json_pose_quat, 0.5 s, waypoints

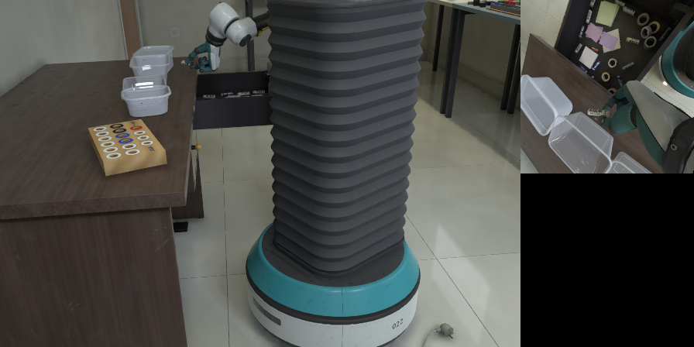R 199 -464 791, 55 -74 -39, -60 -3 -80, 2, tips 15 34 124, 16 58 125, 6 45 63, -11 43 56, -22 42 51. Base. Camera 977 961 1141, -53 -73 -42, -80 60 -3
{"arm": {"position": [0.199, -0.464, 0.791], "rotation": [0.030, -0.456, 0.697, -0.553], "gripper": 0.002, "thumb": [0.015, 0.034, 0.124], "index": [0.016, 0.058, 0.125], "middle": [0.006, 0.045, 0.063], "ring": [-0.011, 0.043, 0.056], "little": [-0.022, 0.042, 0.051]}, "base": [0.000, 0.000, 0.000]}

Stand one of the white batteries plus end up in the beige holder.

{"arm": {"position": [0.282, -0.376, 0.823], "rotation": [0.095, -0.130, 0.888, -0.430], "gripper": 0.000, "thumb": [0.016, 0.045, 0.120], "index": [0.018, 0.048, 0.122], "middle": [0.006, 0.045, 0.062], "ring": [-0.010, 0.043, 0.056]}}
